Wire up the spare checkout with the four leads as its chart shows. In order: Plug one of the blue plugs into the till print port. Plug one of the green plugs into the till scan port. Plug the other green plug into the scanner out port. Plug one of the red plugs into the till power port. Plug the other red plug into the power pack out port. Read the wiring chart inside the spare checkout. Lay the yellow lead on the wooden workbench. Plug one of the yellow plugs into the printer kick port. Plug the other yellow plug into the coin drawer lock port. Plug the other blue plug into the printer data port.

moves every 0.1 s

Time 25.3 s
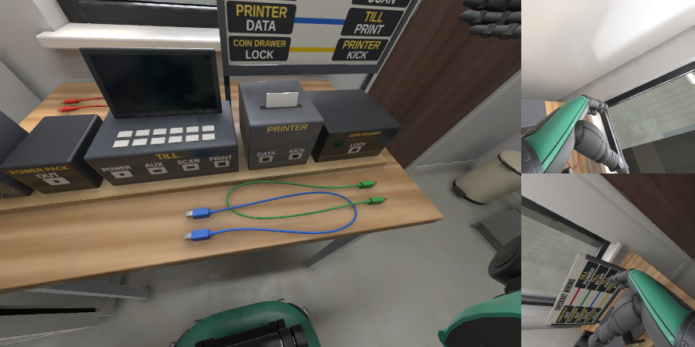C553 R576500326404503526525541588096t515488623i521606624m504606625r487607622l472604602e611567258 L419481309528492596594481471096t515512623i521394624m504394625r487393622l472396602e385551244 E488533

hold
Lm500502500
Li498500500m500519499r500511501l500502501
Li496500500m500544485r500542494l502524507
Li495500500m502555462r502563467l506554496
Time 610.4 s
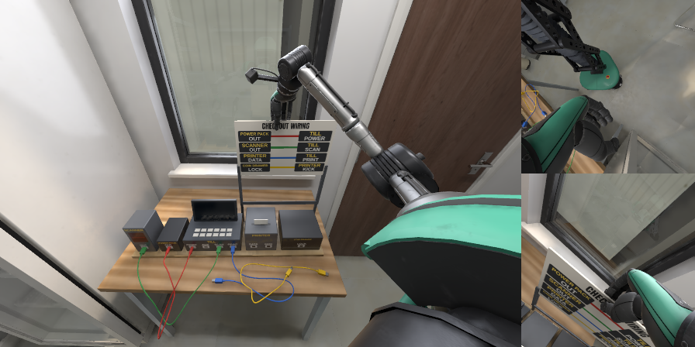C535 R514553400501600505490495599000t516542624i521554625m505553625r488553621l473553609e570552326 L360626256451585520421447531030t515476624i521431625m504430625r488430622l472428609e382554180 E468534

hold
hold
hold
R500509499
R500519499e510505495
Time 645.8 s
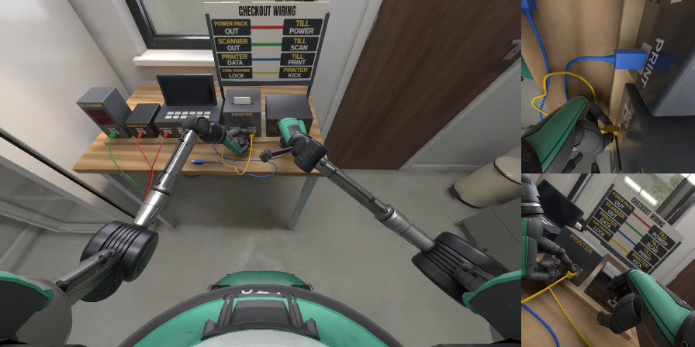C555 R518607363493586550487450585030t515524625i521569625m504570625r488570621l472571609e587590261 L490615375576513563498402522000t511462623i515441627m507455563r490457556l478458551e432593270 E500549

L501496509501499498500
hold
L501497506
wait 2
L500497503
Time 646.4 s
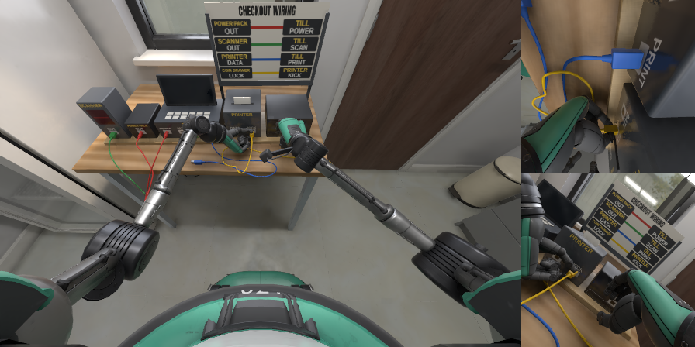C555 R518607363492586550487450585030t515524625i521569625m504570625r488570621l472571609e587590261 L490615376576512563497403522000t511462623i515441627m507455563r490457556l478458551e432593270 E500549

L500497501
L500497499501500500500
L500497498
hold
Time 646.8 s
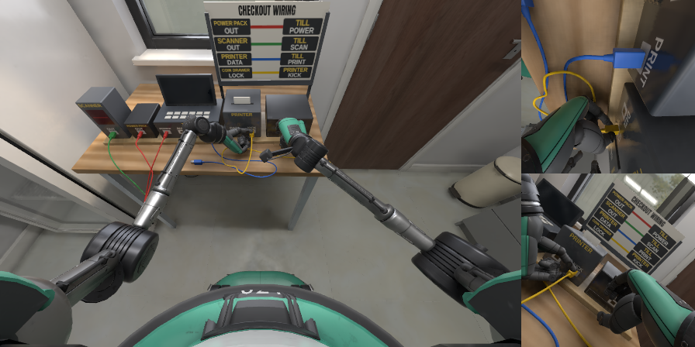C555 R518608362492587549487450586030t515524625i521569625m504570625r488570621l472571609e587590260 L490614375576512564497402522000t513462623i516441627m507455563r490457556l478458551e432593269 E500549

L500498499
hold
hold
L500499498
L500501497
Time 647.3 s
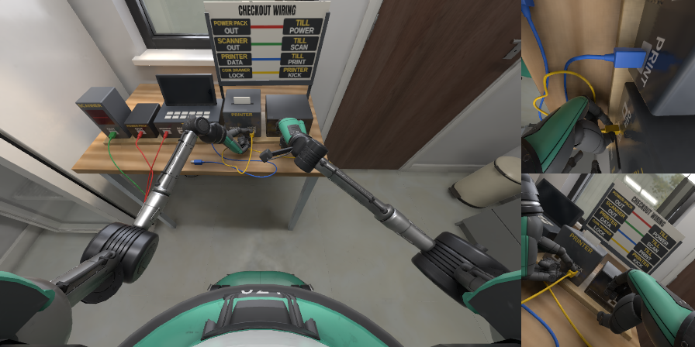C555 R518608362492587549487450586030t515524625i521569625m504570625r488570621l472571609e587590260 L490614375576512564497402521000t514463624i516441627m507455563r490457556l478458551e432593268 E500549

L500502496
L500503496
hold
L499502496
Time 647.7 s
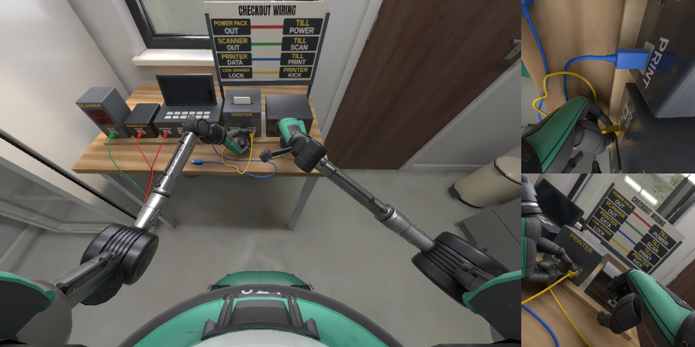C555 R518608363492587549487450586030t515524625i521569625m504570625r488570621l472571609e587590260 L490615375576511564497402521000t514463624i516442626m507455563r490457556l478458551e432594268 E500549

hold
hold
L500499499500500500500
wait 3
L500499499
hold
hold
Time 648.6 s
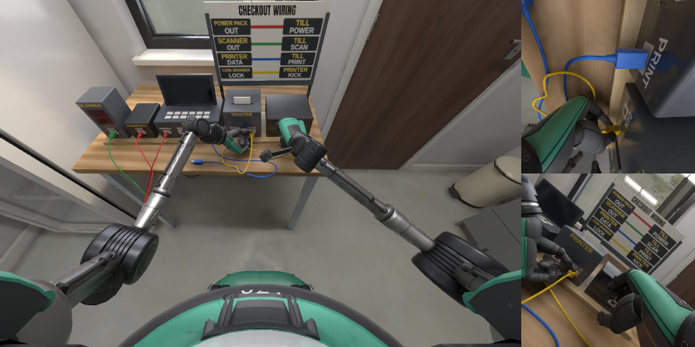C555 R518607363492587549487450586030t515524625i521569625m504570625r488570621l472571609e587590260 L490615375576511564497402521000t514463624i516442626m507455563r490457556l478458551e432594268 E500549

hold
R504499499 L500501497t505476490i505529487
R508498498 L499502495t501493498i501509497
R511497498 Lt500501500i500499500
R511497498 L499501495i500498500
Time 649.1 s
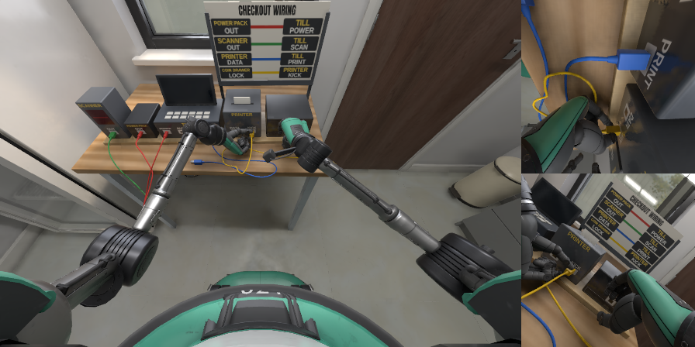C555 R520607362493587549487450586030t515524625i521569625m504570625r488570621l472571609e589589259 L490615374576511564496402520003t514466625i516441626m507455563r490457556l478458551e432594267 E500549

R511497498 L496499493t500500499i500497500
R511498498 L491496490t500501499
R511498499 L482491481t500505499i499494499m500500502r500501502l500501501
R511497499 L475484471t501507500i499492498r500503503l501502503
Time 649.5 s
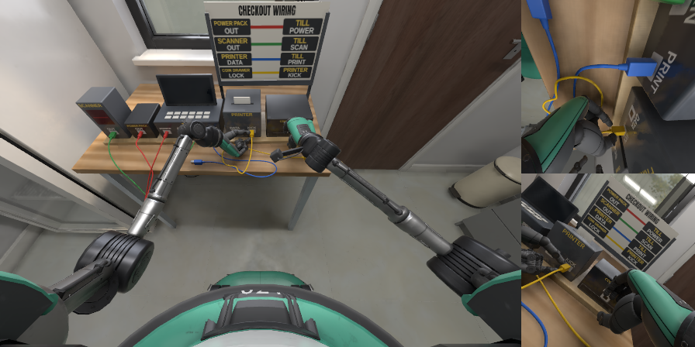C555 R525606362492587549487450586030t515524625i521569625m504570625r488570621l472571609e592588257 L486613370576511564497402521006t514468624i516437626m507455564r490457556l478458551e429595264 E500549

R512496498 L475477463i499494499m499501507r500502506l501502506
R512497498 L481471462500501500500i500498500m499501504r500500504l500500504
R513498498 L497471468503504502500t500501501i500501501m500500506r500500503l500501502
R513498499 L513475478507508504500i500502500r500500502l500500502
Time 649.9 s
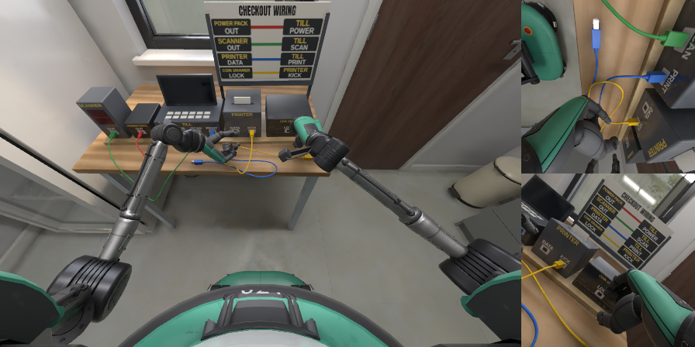C555 R530605361492586550487450585030t515524625i521569625m504570625r488570621l472571609e596586256 L479603356577511563498402520014t515473624i515431626m506457570r490459562l478460556e420598254 E500549

R514497499 L527482490510512506500m500499503
R514497499 L536487499512514506500m500500502r500500502l500500502
R514498499 L540490504513514507500r500500502
R513499499 L541490504514514507500m500500502r500500502l500500501
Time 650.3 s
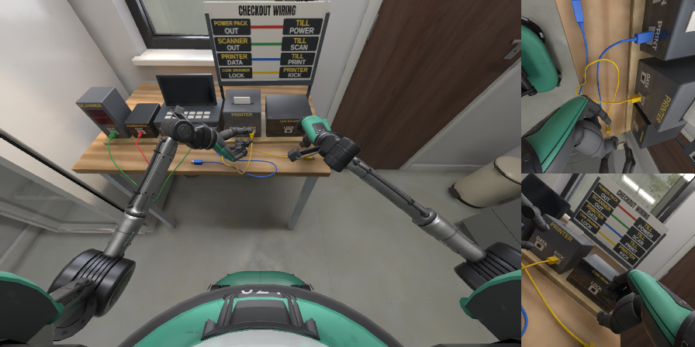C555 R535604361492587550487450585030t515524625i521569625m504570625r488570621l472571609e600583254 L493597354586509550508400504014t515473625i515433625m507456573r490459564l478460558e423597257 E500549

R513499500500499500500 L540491504514514507500l501500501e509494520
R513498500 L539492503513514507500
R514499500 L534494501513513508500
R514499500500499500500 L531496499513513509500
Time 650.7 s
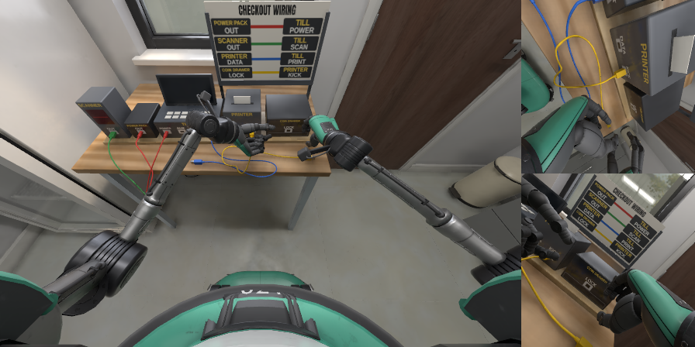C555 R540604360492587550486450585030t515524625i521569625m504570625r488570621l472571609e604581252 L508594354593510535517403483014t515473625i515433625m507456574r490459566l479460559e427594265 E500549

R513499500 L529498497513512509500
R514498500500499500500 L528499496513512509500
R513499500e511488497 L527499496513512509500
R514500500500499500500e511488497 L528499496513513509500
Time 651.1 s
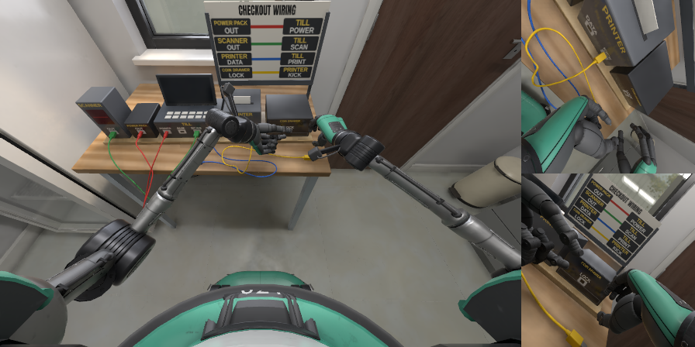C555 R546604360491587549485450585030t515524625i521569625m504570625r488570621l472571609e608577250 L520594352596517521524411462014t515473625i515433625m507456574r490459566l479460559e430592270 E500549

R513500500 L528499497514512509500
R514500500500499500500 L526501497513512509500
R514499501500499500500 L521502497513512510500
R514500501 L516504498513512510500
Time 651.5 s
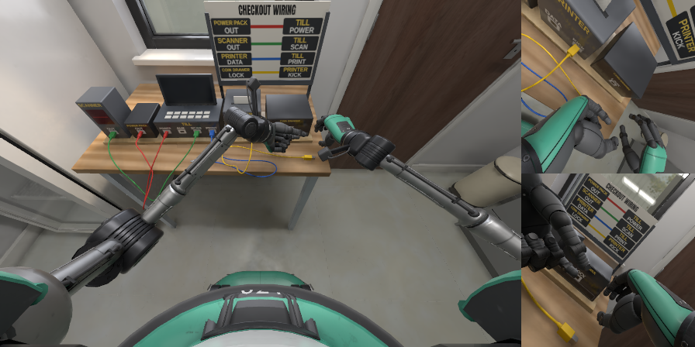C555 R551603361490586549483450585030t515524625i521569625m504570625r488570621l472571609e612573248 L530595351596526508526423442014t515473625i515433625m507456574r490459566l479460559e434590274 E500549

R514500501500499500500 L513507498513511511500
R513500501500498500500 L512508498513511511500
R514499500 L512507498513511511500
R513499500 L513507497513512510500
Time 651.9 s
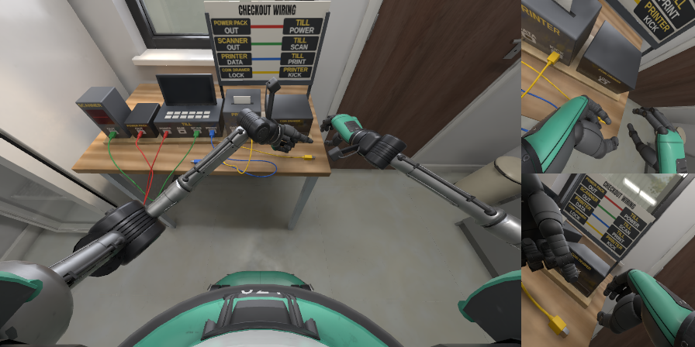C555 R557604361490587549482450585030t515524625i521569625m504570626r488570621l472571609e615569247 L535599349592540499526439425014t515473625i515433625m507456574r490459566l479460559e435587277 E500549

R513500500500499500500 L513507497513511510500
R514500501 L511508498513511511500
R514500501500499500500 L507508501513511511500e500491509
R514500501500499500500 L503509503513511511500e497490509
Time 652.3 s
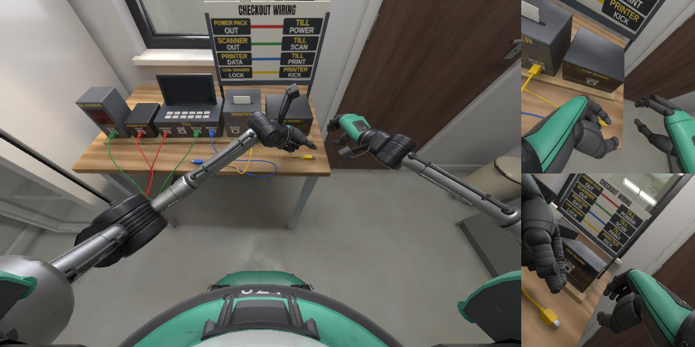C555 R562604361489586549481450584030t515524625i521569625m504570625r488570621l472571609e617566246 L539602349584554493520457412014t515473625i515433625m507456574r490459566l479460559e436585280 E500549

R512500500 L499510505513510512500
R511499500500499500500 L496511506513510512500
R510500500500499500500 L495510506513510512500
R510500501 L495510506512510512500
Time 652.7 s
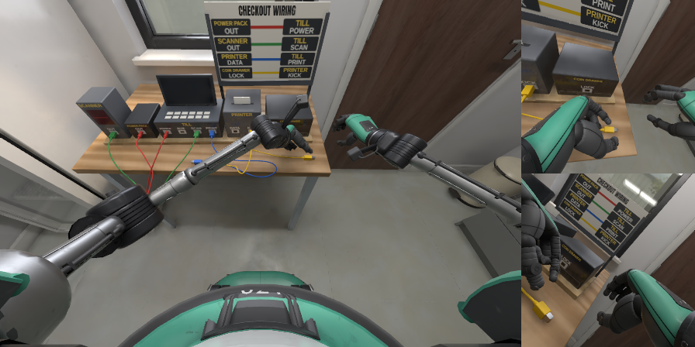C555 R567604361488586549480450584030t515524625i521569625m504570625r488570621l472571609e619562245 L538607351573568493512477403014t515473625i515433625m507456574r490459566l479460559e435582283 E500549

R510500501500499500500 L495510507512510513500
R509499500 L496510507512510512500
R509499500500499500500 L496509506512509511500
R509499500 L497508504510508509500
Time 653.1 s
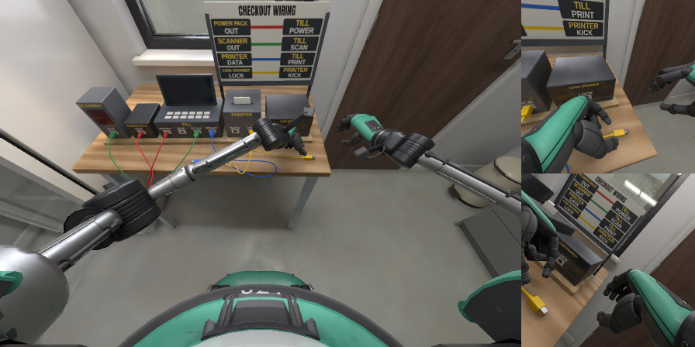C555 R570604361488586549479450584030t515524625i521569625m504570625r488570621l472571609e620560244 L536612354560580496501495400014t515473625i515433625m507456574r490459566l479460559e434579285 E500549

L498505502506505506500
R502500500
hold
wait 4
R500500499
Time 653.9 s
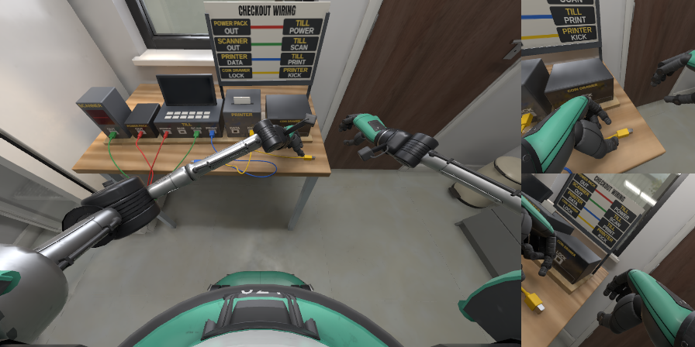C555 R572604361487587549478450584030t515524625i521569625m504570625r488570621l472571609e621559244 L535613354556583498497500400014t515473625i515433625m507456574r490459566l479460559e434578286 E500549

hold
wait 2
L505506501500501500500
L511514502500503500500
L515519502500504500500
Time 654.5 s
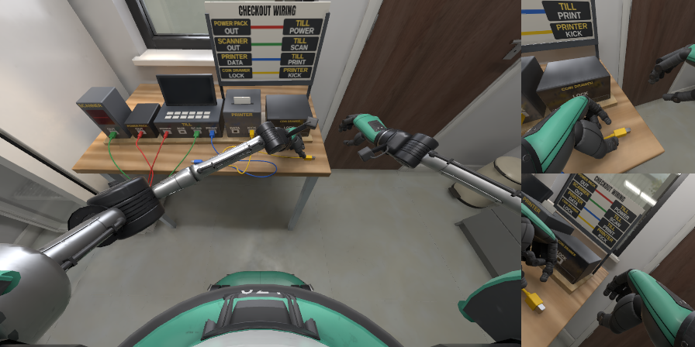C555 R572604361487587549478450584030t515524625i521569625m504570625r488570621l472571609e621559244 L538617355556583496494500400014t515473625i515433625m507456574r490459566l479460559e436579286 E500549

L514518502500504500500
L510515501
L506512501
L502511500
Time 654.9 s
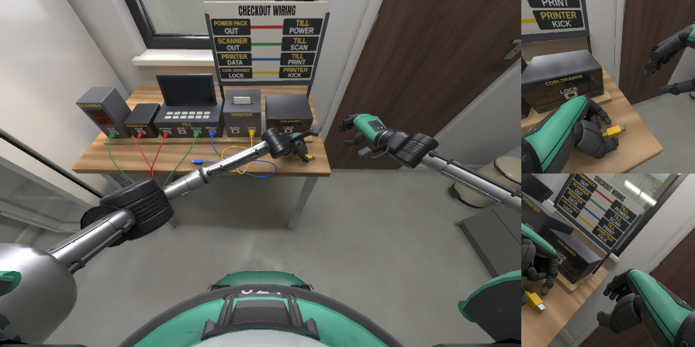C555 R572604361487587549478450584030t515524625i521569625m504570626r488570621l472571609e621559244 L541623355556583495491499400014t515473625i515433625m507456574r490459566l479460559e441579286 E500549

L501509500e501500500
hold
L499503500
hold
R500500500
hold
Lt499494500i500505500
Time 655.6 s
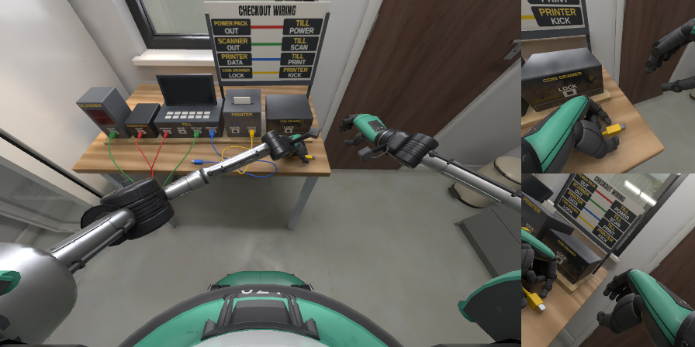C555 R572604361487586549478450584030t515524625i521569625m504570625r488570621l472571609e621559244 L541624355556583495491500400014t516473625i515433625m507456574r490459566l479460559e441579286 E500549

hold
L500504500i500505500
Lt498493499i500505500
Lt498493499i500505500
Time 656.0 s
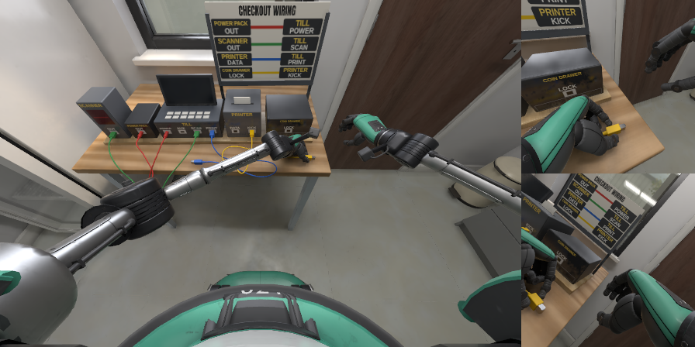C555 R572604361487586549478450584030t515524625i521569625m504570625r488570621l472571609e621559244 L542624356556583495491500400006t517469625i516438626m507456574r490459566l479460559e441579286 E500549

Li500506500
Lt499500500i500504500
Lt500496499i501506498m500500499
L500505498t500491497i502510496m500500497r500500498l500500498
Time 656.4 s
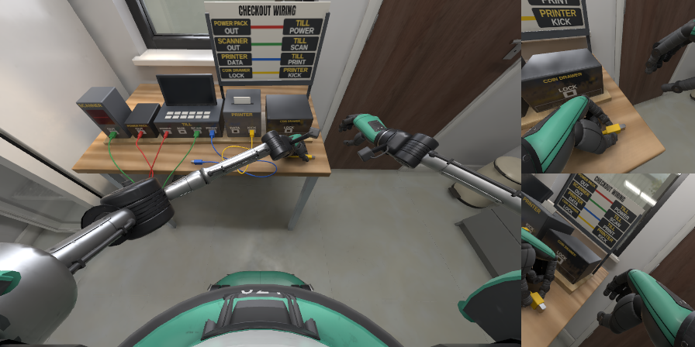C555 R572604361487586549478450584030t515524625i521569625m504570625r488570621l472571609e621559244 L542624356556583495491500400003t516466625i515440626m507456574r490459566l479460559e441579286 E500549

Lt500488496i502512495r500500497
Lm500500497l500500497
Li502512496m500500497r500500497
Lm500500497r500500497l501499498
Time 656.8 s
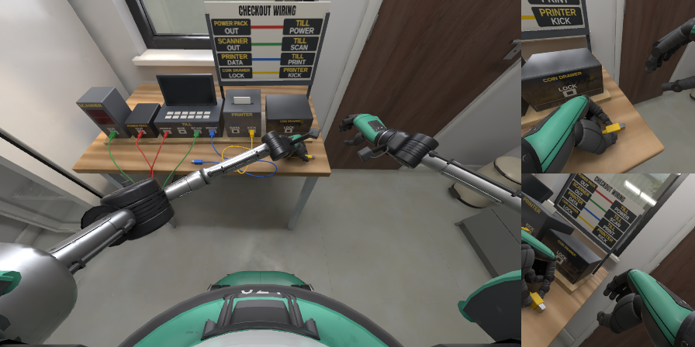C555 R572604361487586549478450584030t515524625i521569625m504570625r488570621l472571609e621559244 L541624356556583495491500400001t517465624i516441625m507456570r490459562l479460556e441579286 E500549

Lm500500497l501499498
L500504500m500500497r500500497l500499498
L500502500
R498501501 L500493500498497500500m500500497r499499497l500500498
R496501501 L500482500496494500500
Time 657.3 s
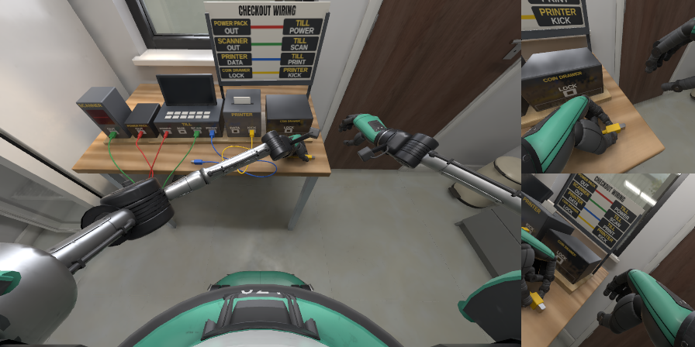C555 R572604361487587549478450584030t515524625i521569625m504570625r488570621l472571609e621559244 L541624355556583495492499400001t516465624i516441625m507456566r490459558l479459553e441579286 E500549

R495501500 L499475500493491500500t500490497i501510497m500500497l500499498
R495501500 L497476500491489499500t500494498i500507498r500499499
R494501500 L496482500488487498500m499500500r500499500
R495502500499501500500 L495486501487486497500t501495499i501506498m500500501r500499501l500501501
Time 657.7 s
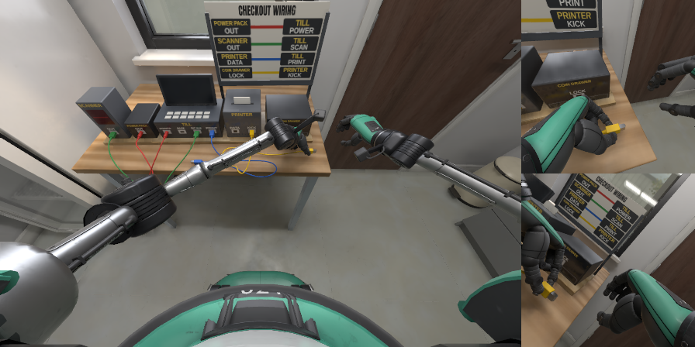C555 R570604362487586549478450584030t515524625i521569625m504570625r488570621l472571609e620560244 L541615355558581494507487401002t516465624i516440626m507456564r490458557l478458552e442578287 E500549

R495501500 L495489502486486497500m500500502r500500502
R495502500 L494489502486487496500m500500502l501501502
R495501500 L494489501486487496500
R495502500 L494490501486486497500e505494504
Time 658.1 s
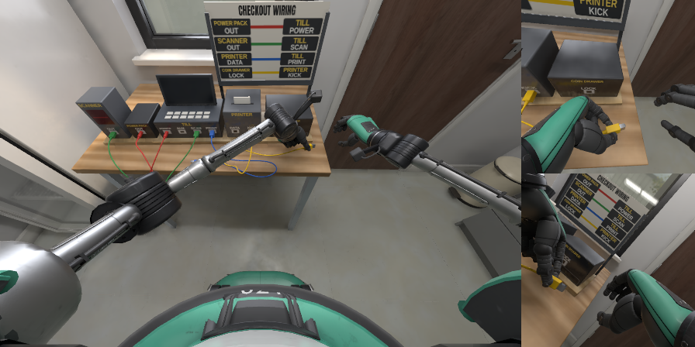C555 R568605362488587548479451584030t515524625i521569625m504570625r488570621l472571609e619562245 L538610356564577490524468408002t516465625i516440625m506456566r490458559l479459553e445577288 E500549

R495501501500501500500 L495489501486486497500
R495501501 L495489501486486496500
R494501500 L494492500486486495500
R494501500500501499500 L493494500487486494500
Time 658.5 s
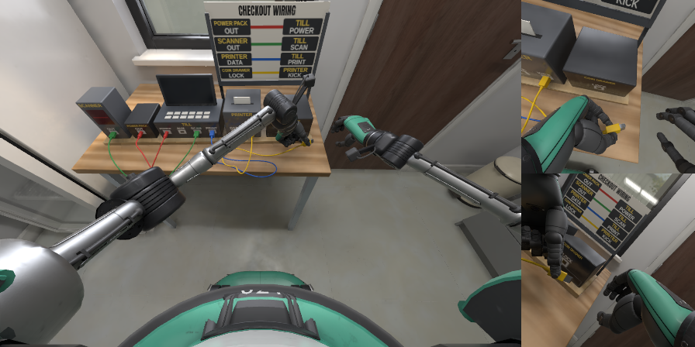C555 R565606362488587548480451585030t515524625i521569625m504570625r488570621l472571609e618564245 L536606356570571489539450423002t516465625i516440625m506456566r490458559l479459554e447576289 E500549

R494501500 L494497500488486492500
R494501500500501500500 L494500500490486491500
R493501500 L494501499490486490500
R493501500500501500500 L493502499490486490500
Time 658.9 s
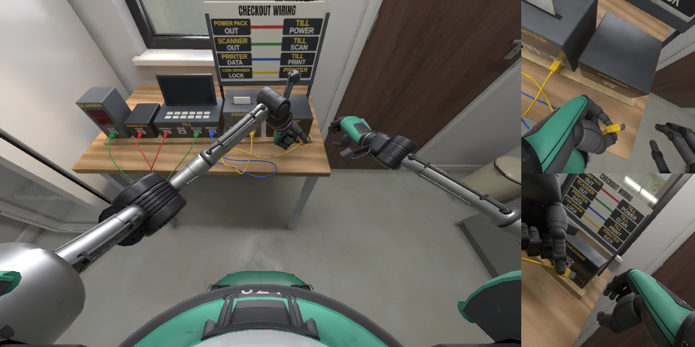C555 R563607362489587548481451585030t515524625i521569625m504570625r488570621l472571609e616567246 L534606356579560493545434440002t516465625i516440625m506456566r490458559l479459554e447578287 E500549

R493500500 L493501499490486490500
R493501500500501500500 L494502499491486490500
R493501500 L494501498491486490500
R494501500500501500500 L494502498491486490500e494509492
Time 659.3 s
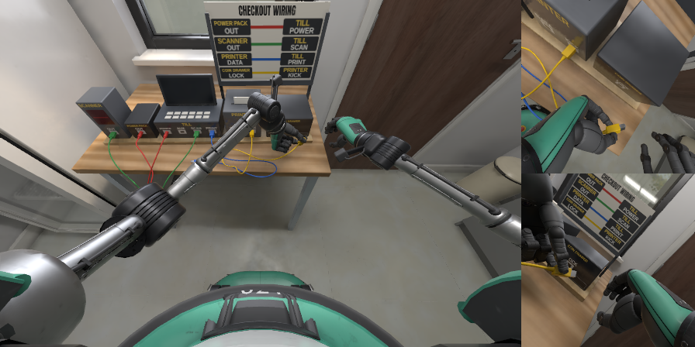C555 R560607362490587548482451585030t515524625i521569625m504570625r488570621l472571609e615569247 L532606356587548503545421459002t516465625i516440625m506456566r490458559l479459554e446583283 E500549

R494501500 L494501498490486490500e489504496
R494501500500501500500 L494502499490486489500e488504496
R494501501 L494503499492486488500e491508491
R495500500500501500500 L494505499493486488500
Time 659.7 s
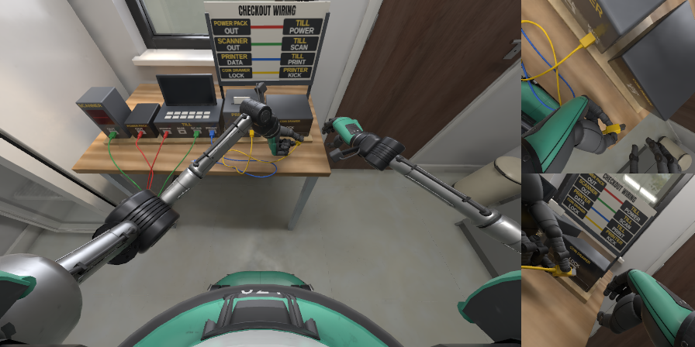C555 R558607362490587548483451585030t515524625i521569625m504570625r488570621l472571609e613571247 L530606356592536515539410478002t516465625i516440625m506456566r490458559l479459554e442585281 E500549

R495500500 L495506500495486487500
R495500500500501500500 L495507500496485487500
R496500500501501500500 L495509500497485487500
R496499500 L495508501497485486500
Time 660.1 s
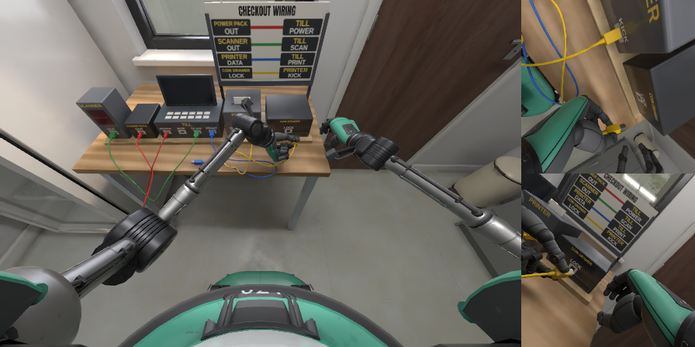C555 R556608363491587549484451585030t515524625i521569625m504570625r488570621l472571609e612573248 L528609357592521532525404491002t516465625i516440625m506456566r490458559l479459554e441591273 E500549

R496500500500501500500 L496509501497486486500
R495500500 L496508501497486486500
R495500500500501500500 L496510504497486487500
R495500500500501500500 L496511508498486487500
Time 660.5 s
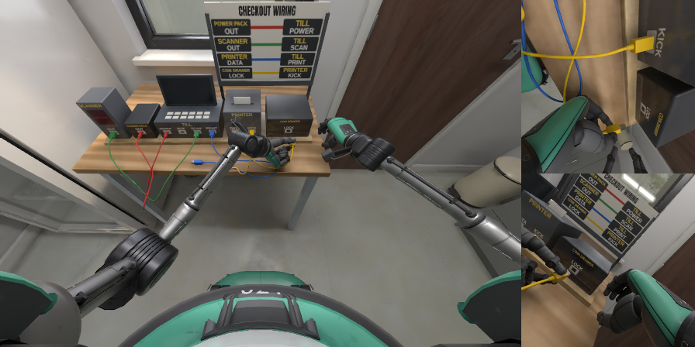C555 R555608363492587549485450586030t515524625i521569625m504570625r488570621l472571609e611575248 L527612359587506549508400499002t516465625i516440625m506456566r490458559l479459554e442597265 E500549

R496500500 L497512519499491492500
R496500500500501500500 L498512526499496496500t500494498i501507498m500500501e507494513
L499507521t500493498i501508498e504492515
Lt500492497i501509497m500500499r500500499l500500499
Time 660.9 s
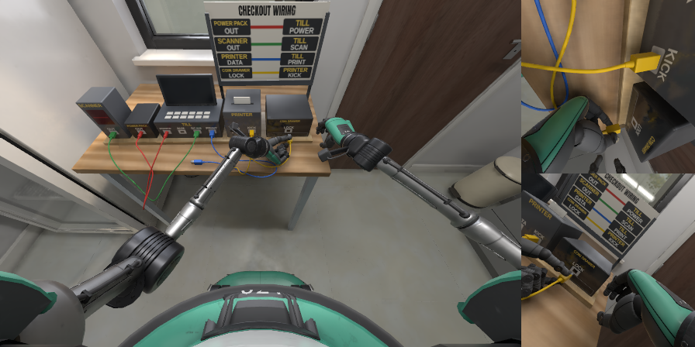C555 R553608363492587549486451586030t515524625i521569625m504570625r488570621l472571609e609576248 L525616367583500556500400501002t516465624i516440625m506456567r490458559l479459554e444596266 E500549

L500500500t500491497i501510497m500500498r500499498l500499498
R499499499 Lt500494498i501507498
Lt500495499i501506499r499500500l501500500
Lm500500501r500501501l500501501
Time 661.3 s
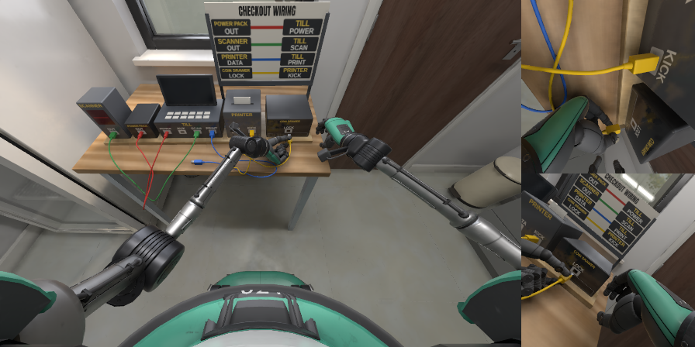C555 R553608363492587549486450586030t515524625i521569625m504570625r488570621l472571609e609576249 L525616367583500556500400500002t515465624i516440626m506456565r490457557l479459552e445596267 E500549

L500499502499500500500l500501502
L501498505498499500500m500500502r500500501
L501497507496499500500
L501498508496499500500
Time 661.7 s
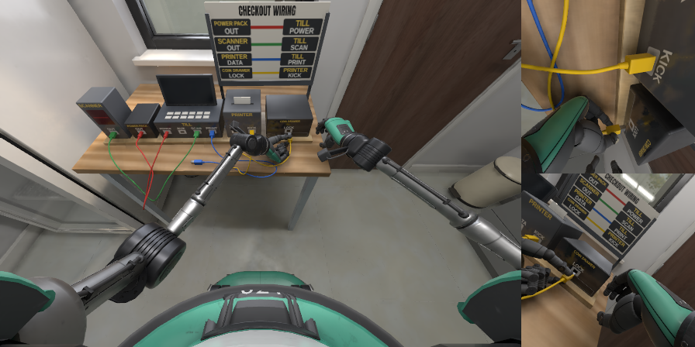C555 R553608363492587549486450586030t515524625i521569625m504570625r488570621l472571609e609576249 L526616369582502557500400503002t515466624i516441626m507456566r490458559l478460554e446594269 E500549

L500498507496500500500
hold
hold
hold
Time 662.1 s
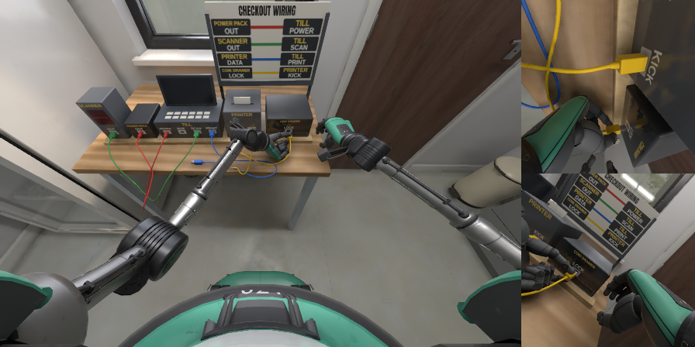C555 R553608363492587549486450586030t515524625i521569625m504570625r488570621l472571609e609576248 L526615371582504556500400507002t515466624i516441626m507456567r490458559l478460554e447593271 E500549

hold
L499500501499499500500
L499500501498499500500
L499499502498499500500
L499499501498499500500
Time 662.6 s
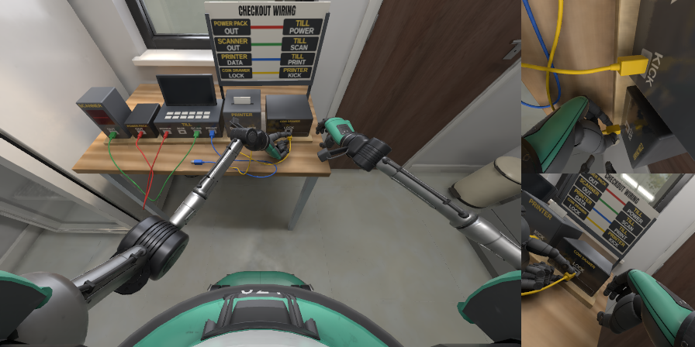C555 R553608363492587549486450586030t515524625i521569625m504570626r488570621l472571609e609576248 L525615371582505557500400509002t515466624i516441626m507456567r490458559l478460554e447593271 E500549

L499499501498499500500
hold
hold
hold
L501499500501500500500
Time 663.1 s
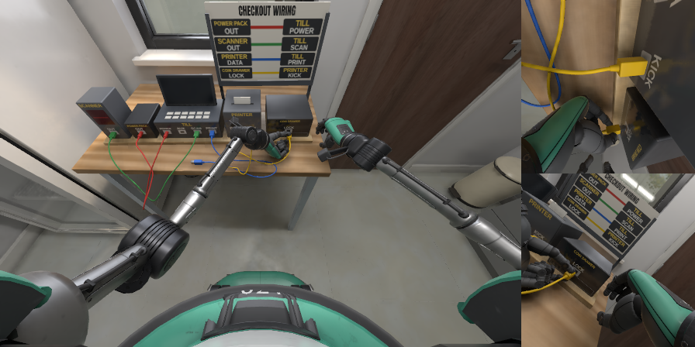C555 R553608363492587549486450586030t515524625i521569625m504570625r488570621l472571609e609576248 L525615371581506558500401511002t515466624i516441626m507456567r490458559l478460554e447592271 E500549

hold
hold
hold
L500500501
L500500503
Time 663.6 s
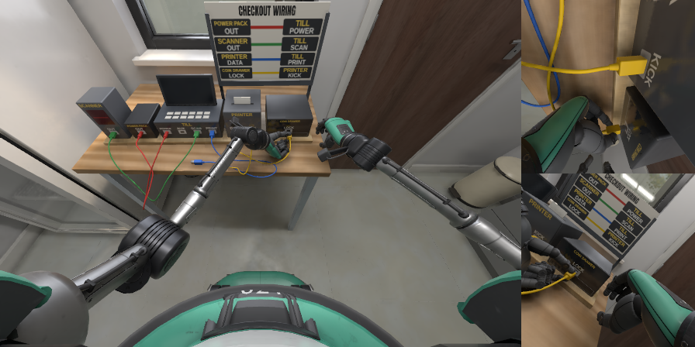C555 R553608363492587549486450586030t515524625i521569625m504570625r488570621l472571609e609576249 L525615372581506558500400510002t515466624i516441626m507456567r490458559l478460554e447592271 E500549

L500499504
L500499503
hold
L500500501
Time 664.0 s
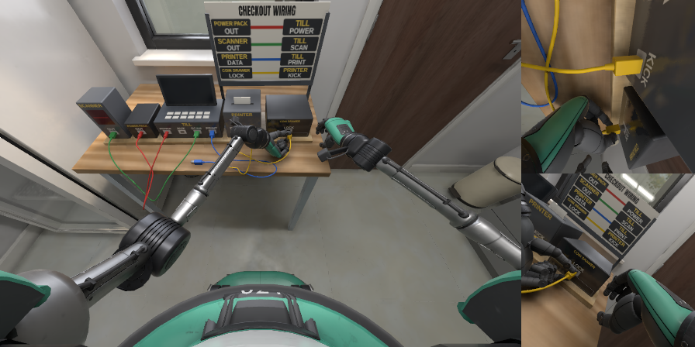C555 R553608363492587549486450586030t515524625i521569625m504570625r488570621l472571609e609576249 L525615373581506558500400510002t515466624i516441626m507456567r490458559l478460554e448592272 E500549

Lt501492498i501508497
Lt501494499i501507498
Lt501493498i501508497
L500499501t501491497i501509497m500500499r500500499l501499499
